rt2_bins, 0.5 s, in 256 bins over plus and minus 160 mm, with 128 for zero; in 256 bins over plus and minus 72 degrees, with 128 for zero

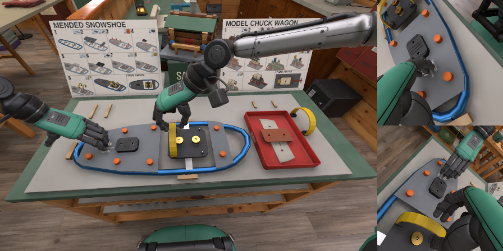R 408 19 951, 0 0 -100, 0 100 0, 27, tips 15 26 124, 24 68 125, 6 68 125, -10 40 66, -21 39 59. L 398 321 877, 1 23 -97, -1 97 23, 96, tips 15 29 114, 21 -122 114, 4 -123 115, -13 -123 111, -29 -119 90. Base. Head -3 43. Camera 140 -5 1279, 63 -4 -78, -6 -100 1

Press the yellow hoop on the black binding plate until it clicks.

0 128 117 120 128 127 128 183 128 128 128 128 128 128 128 128 128 128 128 128 128 128 128 128 128 128 128 128 128 0 128 128 128 128 128 128 128 128 128 128 128 128 128 128 128 128 128 128 128 128
